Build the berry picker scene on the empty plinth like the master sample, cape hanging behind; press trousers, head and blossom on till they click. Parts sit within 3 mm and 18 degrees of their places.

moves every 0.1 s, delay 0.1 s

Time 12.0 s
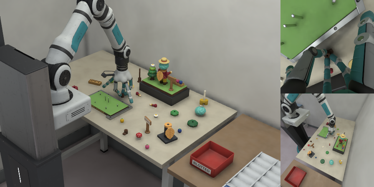C531 R478787735500600500571500570014t500486646i609464633m509512647r491512646l391464633e447642682

Ri494502505l506502505
Ri494502505l506502505
hold
R500497499
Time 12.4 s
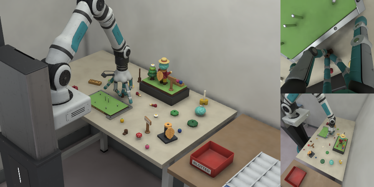C531 R478787735500600500571500570014t500486646i602467639m509512647r491512647l398467639e447642682

R500489499
R499480498501498500500
R495475493501488500500
R492475489500478500500
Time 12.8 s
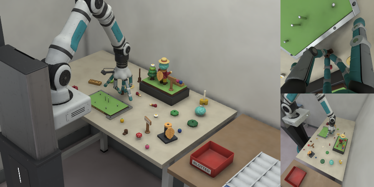C531 R477781735500600501568499573014t500486646i600467640m509512647r491512647l400467640e446639680

R489479487499472500500
R488483486499468500500
R488485485500467501500
R488485485500467501500
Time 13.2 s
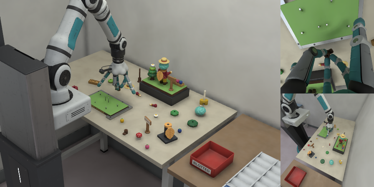C531 R472772729500600500529500596014t500486646i600467640m509512647r491512647l400467640e441632673

R489486485500467500500
R488488485500467500500
R488492485500467500500
R488496485500466500500
